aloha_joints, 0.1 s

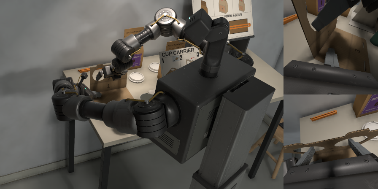R joints 97 1 -120 88 -72 -28 19, 634 -100 83, 59 -20 -78, -33 -94 0, 110. L joints 68 14 -91 53 -34 38 -139, 615 -20 16, -6 -88 -47, -100 8 -1, 0. Torso joints 689. Base. Camera -492 1005 1191, 50 -62 -60, -71 -70 12
[1.182, 0.247, -1.592, 0.923, -0.594, 0.664, -2.420, 0.00, 1.701, 0.021, -2.091, 1.541, -1.258, -0.493, 0.329, 1.00, 0.689, 0.000, 0.000, 0.000]

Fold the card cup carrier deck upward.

[1.179, 0.228, -1.615, 0.887, -0.604, 0.663, -2.422, 0.00, 1.696, 0.057, -2.066, 1.420, -1.182, -0.356, 0.144, 1.00, 0.688, 0.000, 0.000, 0.000]
